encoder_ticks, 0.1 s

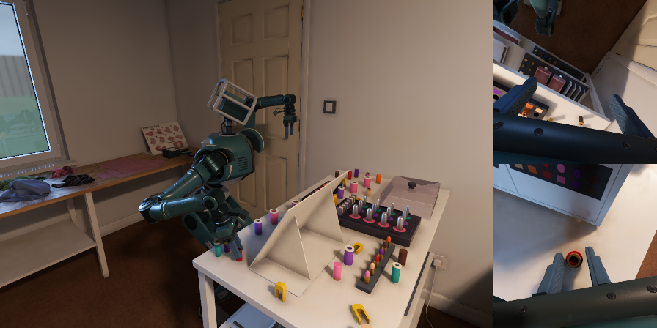R joints 131 124 -116 121 -99 89 -14, 295 -496 36, 35 9 -93, 25 -97 0, 33. L joints 29 132 -2 119 138 -96 20, 251 370 278, 0 0 -100, 0 100 0, 110. Torso joints 249. Base. Camera 649 -1223 603, -38 88 -30, 92 39 -3
3537,3453,733,3427,926,3056,1894,33,2372,3554,2028,3401,3619,951,2276,110,249,0,0,2048

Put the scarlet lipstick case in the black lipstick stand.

3545,3456,730,3427,924,3061,1893,33,2372,3555,2030,3399,3621,949,2275,110,248,0,0,2048
